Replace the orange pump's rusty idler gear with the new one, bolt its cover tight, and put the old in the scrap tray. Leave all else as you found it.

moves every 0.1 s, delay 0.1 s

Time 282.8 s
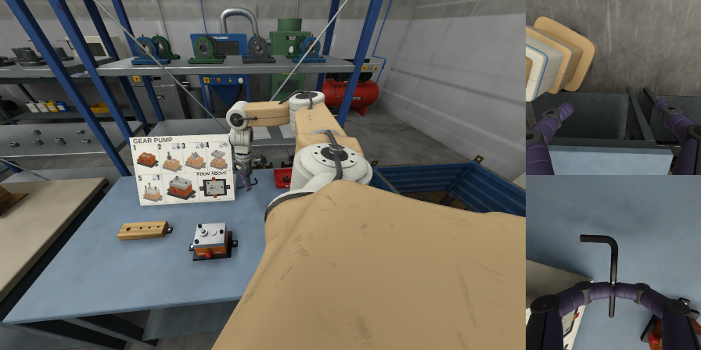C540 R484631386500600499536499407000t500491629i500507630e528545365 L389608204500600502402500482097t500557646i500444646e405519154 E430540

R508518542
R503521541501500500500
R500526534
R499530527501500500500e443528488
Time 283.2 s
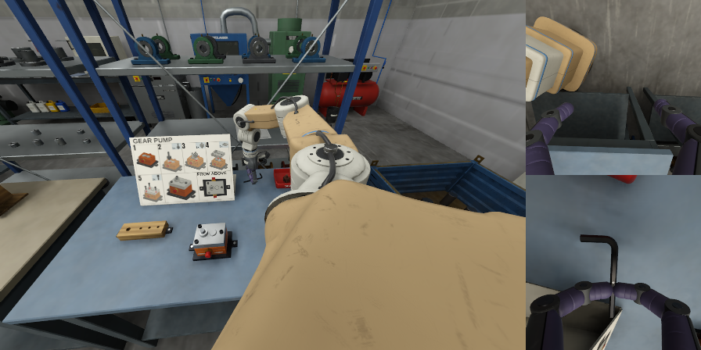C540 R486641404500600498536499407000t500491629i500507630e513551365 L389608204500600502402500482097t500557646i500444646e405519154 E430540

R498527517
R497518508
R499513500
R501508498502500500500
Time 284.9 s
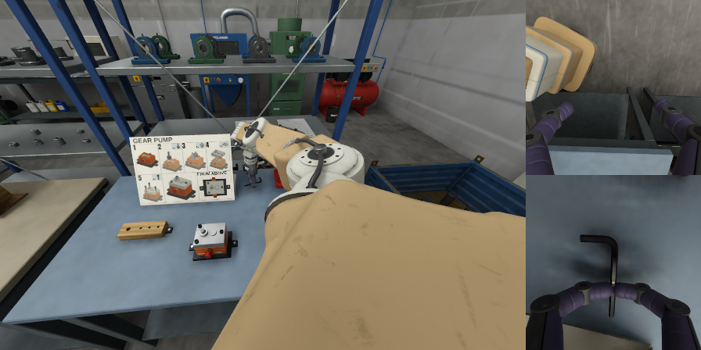C540 R486654411500600500537500407000t500491629i500507630e500561360 L389608204500600502402500482097t500557646i500444646e405519154 E430540

R502499498
R501501497
R501502497
R501501497
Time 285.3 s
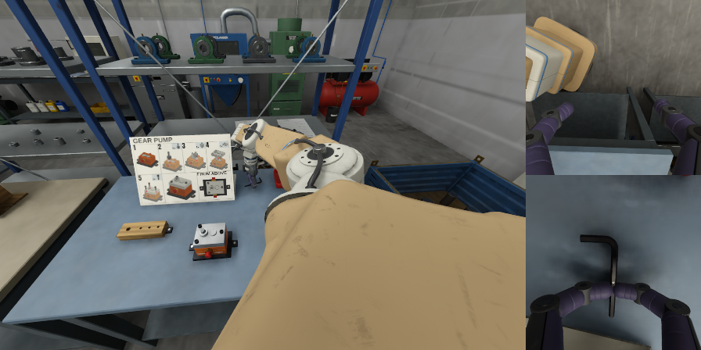C540 R486655411500600500537500407000t500491629i500507630e500563359 L389608204500600502402500482097t500557646i500444646e405519154 E430540

R501501497
R501502497
R501502497
R501501498
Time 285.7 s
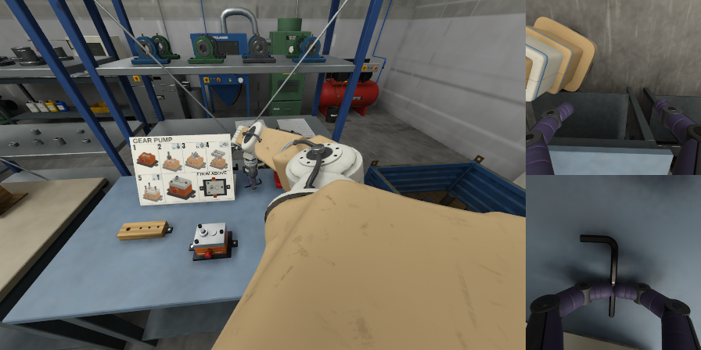C540 R486656411500600500537500407000t500491629i500507630e499564359 L389608204500600502402500482097t500557646i500444646e405519154 E430540

R501497497
R501497497
R501498498
hold
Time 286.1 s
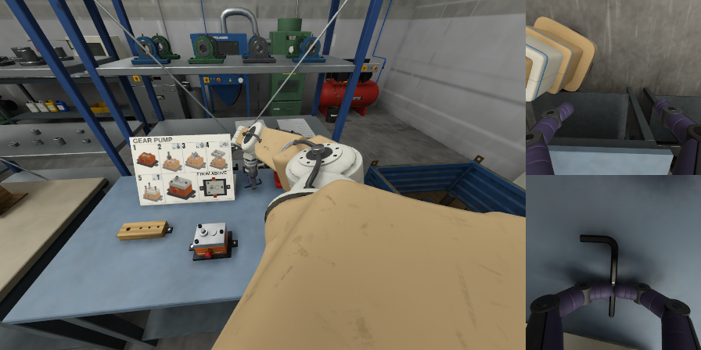C540 R486656411500600500537500407000t500491629i500507630e499564359 L389608204500600502402500482097t500557646i500444646e405519154 E430540

hold
hold
Rt500507496i500487492
Rt500502499i500496498
Rt500499500i500501500
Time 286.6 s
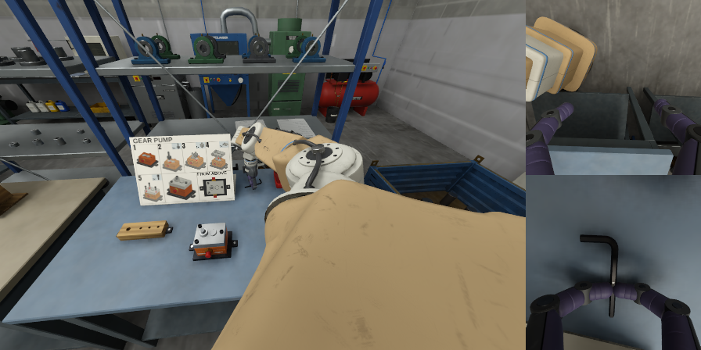C540 R486656411500600500537500407000t500491630i500507630e499564359 L389608204500600502402500482097t500557646i500444646e405519154 E430540

Rt500496500i500503500
Rt500494500i500507500
Rt500490500i500512500
Rt500494500i500510500
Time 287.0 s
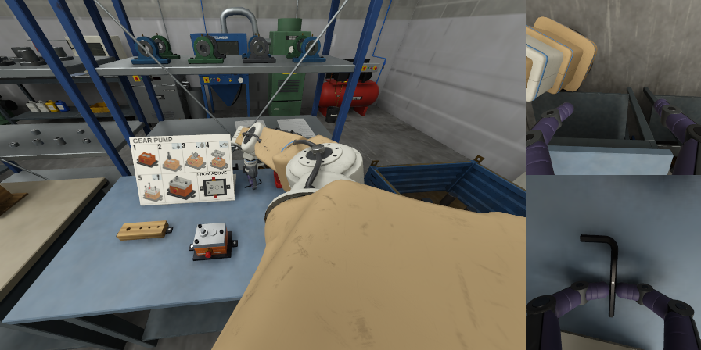C540 R486656411500600500537500407012t500485630i500513630e499564359 L389608204500600502402500482097t500557646i500444646e405519154 E430540

Ri500508500
Ri500502500
hold
Ri500498500
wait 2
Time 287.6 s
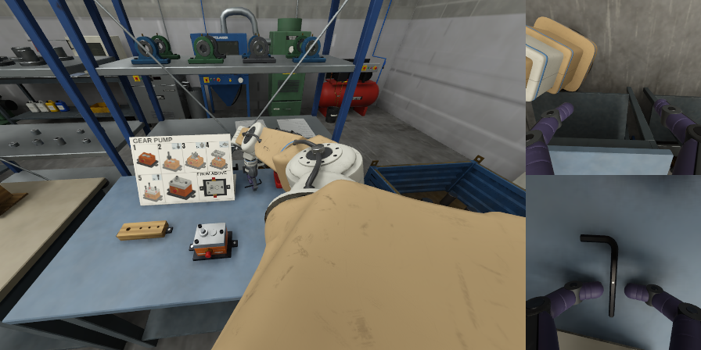C540 R486656411500600500537500407020t500481630i500518630e499564359 L389608204500600502402500482097t500557646i500444646e405519154 E430540

R501497498
hold
R501497497
R501496497
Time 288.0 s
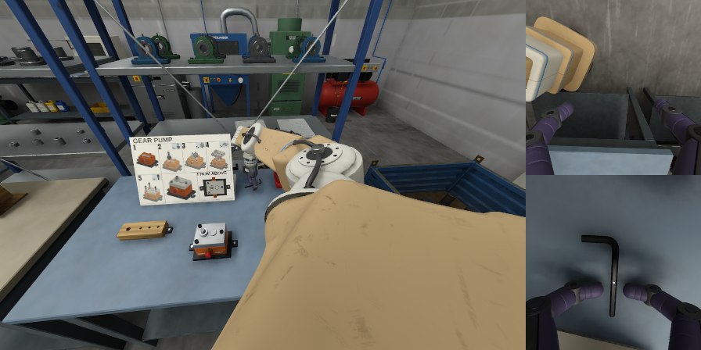C540 R486656411500600500537500407020t500481630i500518630e499564359 L389608204500600502402500482097t500557646i500444646e405519154 E430540

R501493497
R501490497
R502485497
R502479496
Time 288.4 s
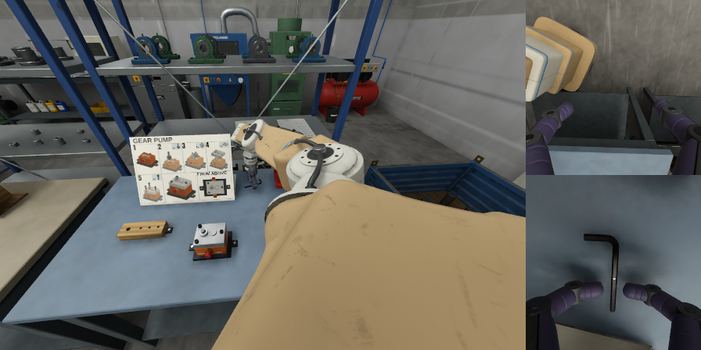C540 R486653411500600500537500407020t500481630i500518630e500561360 L389608204500600502402500482097t500557646i500444646e405519154 E430540

R502474496
R502471492
R504474480499500500500
R505475470
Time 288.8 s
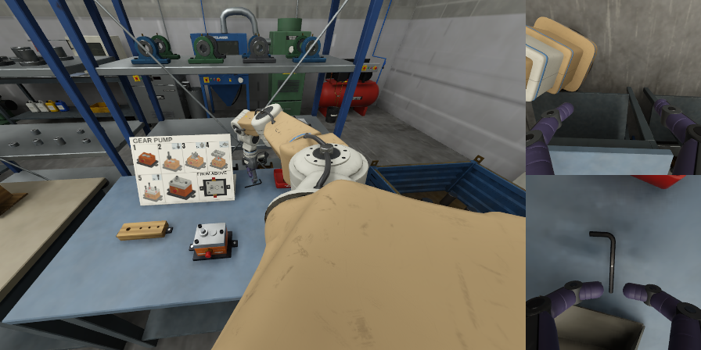C540 R486642408500600500536500407020t500481630i500518630e512551364 L389608204500600502402500482097t500557646i500444646e406519154 E430540

R504474464
R502475458
R499476454499500500500
R495476452
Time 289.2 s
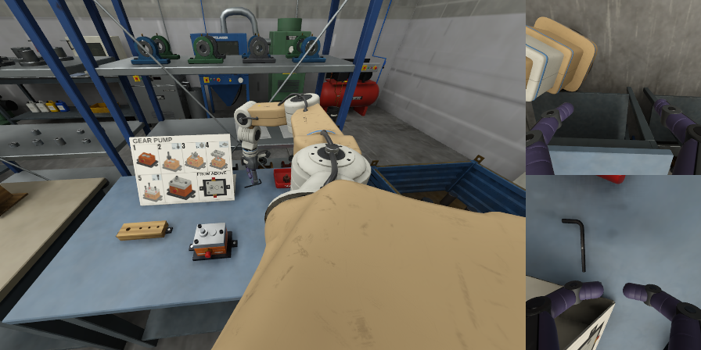C540 R486631391500600501537501407020t500481630i500518630e530545365 L389608204500600502402500482097t500557646i500444646e405519154 E430540

R494478457
R493482465
R493484469
R493483468
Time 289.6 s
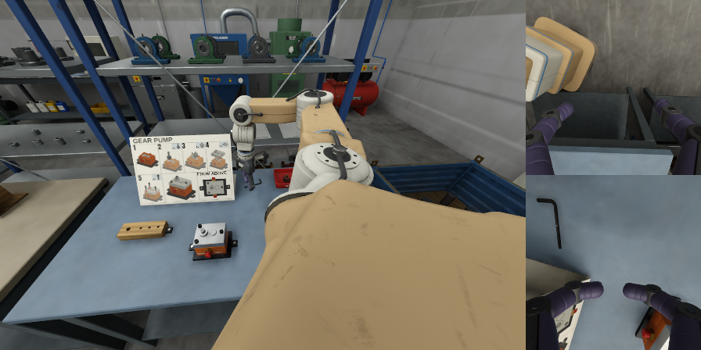C540 R483622374499600501537501407020t500481630i500518630e533542365 L389608204500600502402500482097t500557646i500444646e405519154 E430540

R492479462
R492477459
R494480464499500499500
R496486474
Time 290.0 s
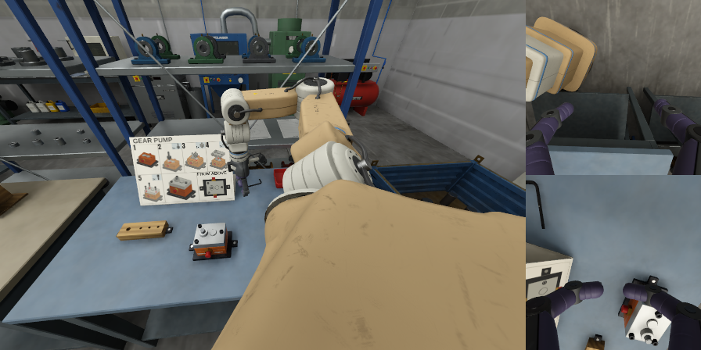C540 R480614361499600501537502407020t500481630i500518630e531535365 L389608204500600502402500482097t500557646i500444646e405519155 E430540

R499493486
hold
hold
hold
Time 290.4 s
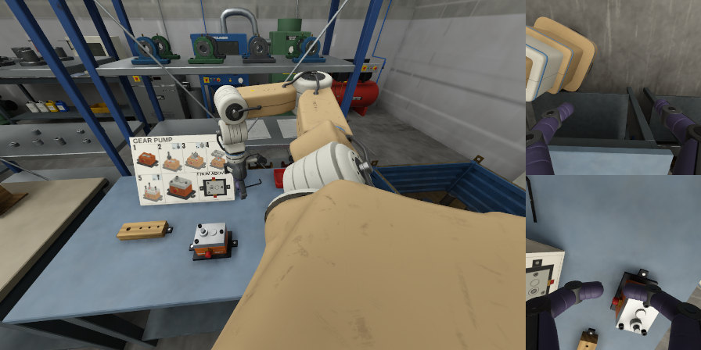C540 R479613357500600500537500407020t500481630i500518630e530533365 L389608204500600502402500482097t500557646i500444646e405519154 E430540

hold
hold
R500498499
hold
hold
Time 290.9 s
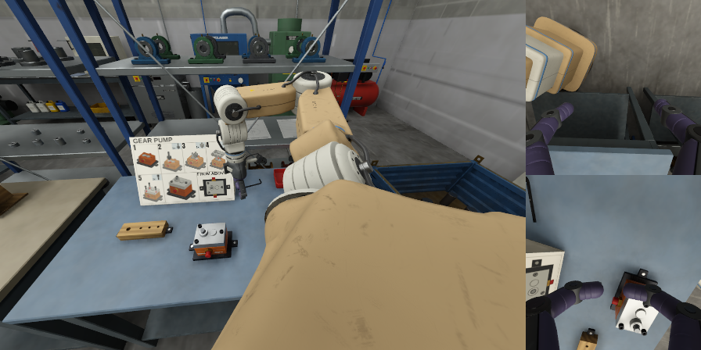C540 R479613357500600500537500407020t500481630i500518630e529533365 L389608204500600502402500482097t500557646i500444646e405519154 E430540

R501499499
hold
hold
hold
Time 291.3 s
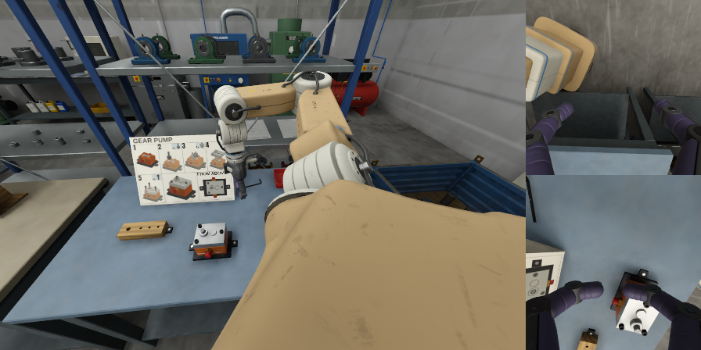C540 R479613358500600500537500407020t500481630i500518630e529533365 L389608204500600502402500482097t500557646i500444646e405519154 E430540

hold
hold
hold
hold
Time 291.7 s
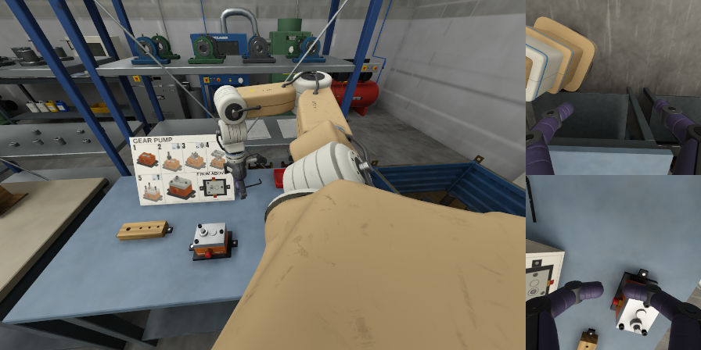C540 R479613358500600500537500407020t500481630i500518630e529533365 L389608204500600502402500482097t500557646i500444646e405519154 E430540

done
